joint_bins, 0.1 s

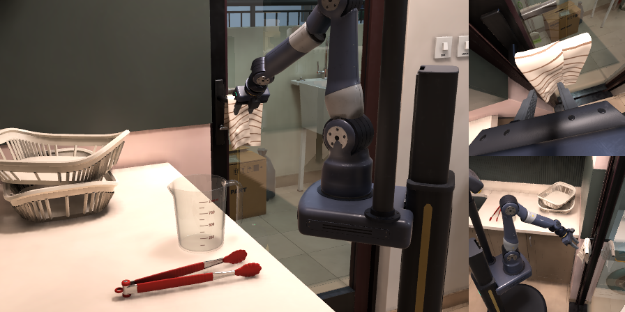R joints 21 11 112 -56 23 -107, 465 -218 161, 49 -53 -69, -73 -68 1, 44. Torso joints 521. Camera -166 1475 520, 35 -89 -28, -93 -36 -1

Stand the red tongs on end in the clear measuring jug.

124 120 134 129 132 130 133 128
